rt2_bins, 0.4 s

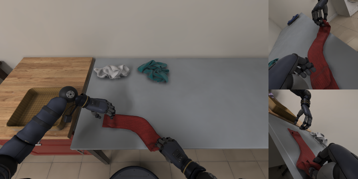R 269 -116 842, 40 32 -86, 68 53 51, 0, tips 16 48 120, 16 62 126, 3 56 123, -12 53 122, -28 56 109. L 419 155 862, 0 -13 -99, 3 99 -13, 50, tips 15 -15 124, 21 -79 126, 4 -79 125, -12 -79 122, -28 -82 109. Base. Head 0 52. Camera 125 0 1477, 62 0 -79, 0 -100 0

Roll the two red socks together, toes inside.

0 133 131 132 97 168 124 255 128 128 128 128 128 128 128 128 128 128 128 128 128 128 128 128 132 130 120 128 129 123 128 128 128 128 128 128 128 128 128 128 128 128 128 128 128 128 128 128 128 128
